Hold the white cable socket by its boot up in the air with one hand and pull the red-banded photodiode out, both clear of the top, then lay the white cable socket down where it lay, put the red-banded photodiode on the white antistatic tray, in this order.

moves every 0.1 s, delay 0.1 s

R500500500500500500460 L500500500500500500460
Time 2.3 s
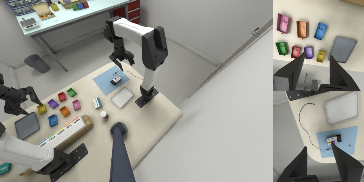C561 R484621362500600498424499435075 L354631292502600500425501434075

R494502504500495501460 L511498508504500497460
R484505510501487503461 L528496521511500492462
R476508515501479505500 L545494532516499487500
R469511520501472506500 L560493541521499481500
R464511522502468508500 L568490545523499478500
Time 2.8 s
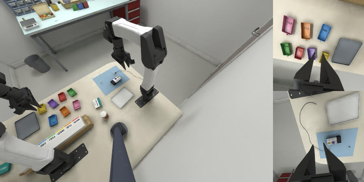C561 R483622362500600497430498429030 L359632295508600505425509435022

R464511523502466508500 L569487546525498476500
R466510522502465508500 L568487545525498475500
R467510521502465508500 L568489546525498474500
R468511520502465508500 L568489547525498474500
R469512520502466508500 L568488549525498474500
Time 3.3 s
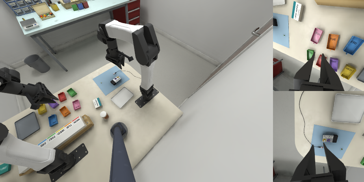C561 R474626368496600497457496410030 L381631307532591525431541440022

R468513519502466507500 L567486550525498473500
R467515519502466507500 L566484551526498473500
R467516518502465507500 L565482551526498473500
R468517518502465508500 L564482551526498473500
R472520516501465507500 L563486551525498472500
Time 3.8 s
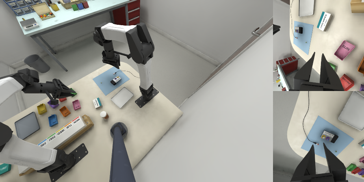C561 R466631373493600495491495401030 L403632321555572542447569451022

R476524513500466506500 L560494553522498472500
R478527511499465505500 L558497554521498471500
R479529510499465505500 L555497555521498472500
R480531509499465505500 L549500553520499473500
R482533507499466505500 L542499546518499476500
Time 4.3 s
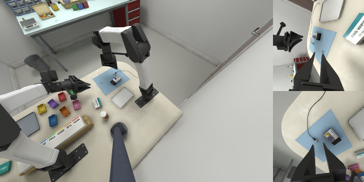C561 R460638378490599493525496403030 L424634336571544555470589467022

R483533506499466505500 L531494535516499481500
R484533505499465505500 L519488524513500486500
R486533505499468505500
R490535506499471505500
R493532505499477504500
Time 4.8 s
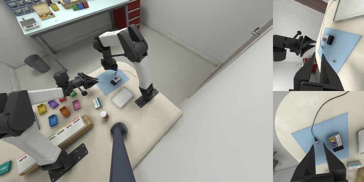C561 R457646380489599489556497417030 L433633347576523561487597480022

R495525504
hold
hold
R497510502
R497517501500499501500
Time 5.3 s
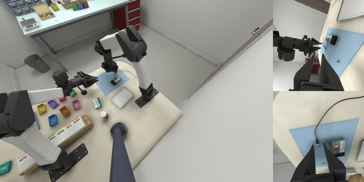C561 R456651382488599488568499427030 L433631347576520562488598482022

R497524501500500501500
R497529501
R498530501
R497526502
R497521502
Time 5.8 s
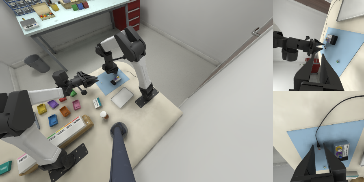C561 R455657382487599488568500427030 L433631347576520562488598482022

R498516502
hold
hold
R499513501499500501478
hold
hold
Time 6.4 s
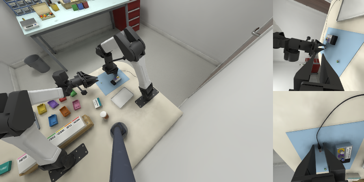C561 R455658382487598489568501427017 L433631347576520562488598482022

R500513500499500500497
R499503501499499502500
R496483503499498504500
R495467502498496507500 L505506504499501499500
R493454499496493510500 L510505516501500499500
R491444495494491513500 L517505529502501499500
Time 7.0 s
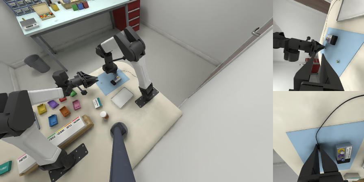C561 R455657382487598488569500427008 L433631347576520562488598482022

R491439489493488514500 L525506542503501499500
R492443483491488513500 L529506548503501499500
R495452479490488511500 L529509547500501499500
R497464480491490509500 L526512542498501499500
R500475484 L521513535
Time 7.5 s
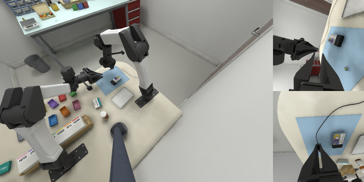C561 R451640380476595479576505435008 L441632360578518560488598486022

L515514526
L510513516494499499500
hold
hold
hold
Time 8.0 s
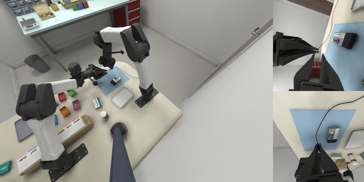C561 R451638377475593473579503438008 L446634367579518559488598486022

L505510510496498499500
L509510514
L511511517497497500500
L513511517
hold
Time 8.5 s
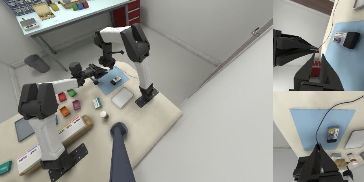C561 R451638376475593473579503438008 L447634369578517560489598486022

hold
hold
hold
L503508507498497500500
L505506509500497500500
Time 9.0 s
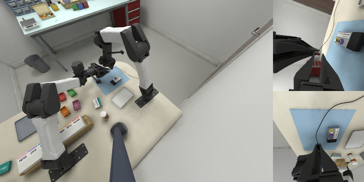C561 R451638376475593473579503438008 L449634371578518560488598486022

L506505510500496500500
L507505509
L506505508501497500500
hold
hold
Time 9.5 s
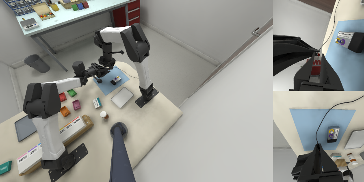C561 R451638376475593473579503438008 L450634372576518562488598486022

hold
L502505506501499500485
hold
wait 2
R498488501 L502503505
R499494504502500501500 L497493501503500499497
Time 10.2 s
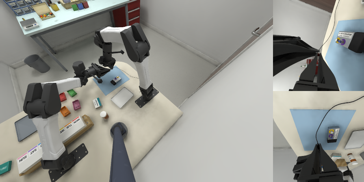C561 R452638377475593473579503438008 L450634372576518563488598486007

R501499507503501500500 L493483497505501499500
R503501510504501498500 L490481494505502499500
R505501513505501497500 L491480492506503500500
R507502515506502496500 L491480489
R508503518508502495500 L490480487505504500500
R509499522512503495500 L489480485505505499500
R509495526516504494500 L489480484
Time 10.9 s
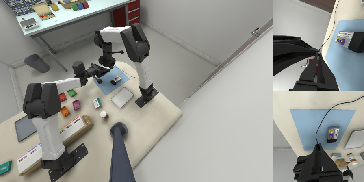C561 R452638377475593473579503438008 L449634372575518563488598487007

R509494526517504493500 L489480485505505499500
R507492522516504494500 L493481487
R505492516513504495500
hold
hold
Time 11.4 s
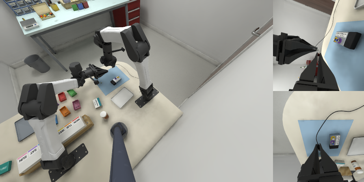C561 R455639383483597486577504437008 L446633368578517561489598486007

R497492505506501501500 L498482495
hold
L498483495
R496495502503501502500 L498483494505502502500
R494510498501503499500 L495485488504501508500
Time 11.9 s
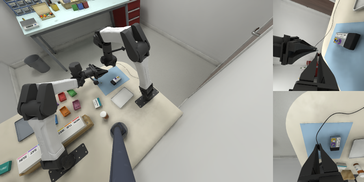C561 R456638384485598490577505436008 L446633368578517560489598487007

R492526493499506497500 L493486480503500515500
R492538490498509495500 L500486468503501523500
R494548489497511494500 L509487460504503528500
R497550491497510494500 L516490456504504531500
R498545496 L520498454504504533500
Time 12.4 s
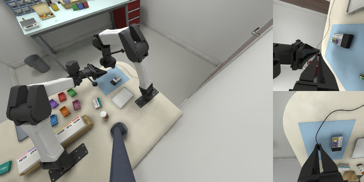C561 R454644382487598489574503432008 L446629362576525560476597490007

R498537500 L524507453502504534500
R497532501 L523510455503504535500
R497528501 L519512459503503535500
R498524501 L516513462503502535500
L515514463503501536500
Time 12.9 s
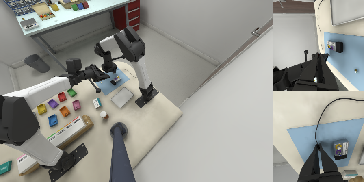C561 R454655381489599488569499428008 L455626349568545558446584498007

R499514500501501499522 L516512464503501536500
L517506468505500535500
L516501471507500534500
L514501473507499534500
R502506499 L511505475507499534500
